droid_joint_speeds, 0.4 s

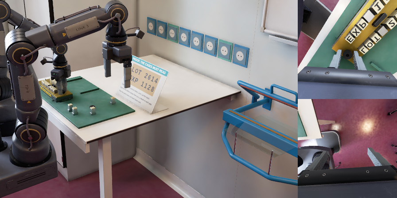R joints 27 -7 10 71 -19 109 -24, 294 -421 338, 0 0 -100, 0 -100 0, 110. L joints -48 16 -46 118 -11 53 134, 369 207 58, 0 0 -100, 82 57 0, 32. Torso joints 510. Base. Camera -364 -1476 818, 55 73 -41, 80 -60 1

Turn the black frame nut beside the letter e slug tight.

[0.00, 0.00, 0.00, 0.00, 0.00, 0.00, 0.00, 0.00, -0.04, 0.01, -0.05, -0.01, 0.03, 0.01, 0.30, 0.87, 0.000, 0.000, 0.000, 0.000]
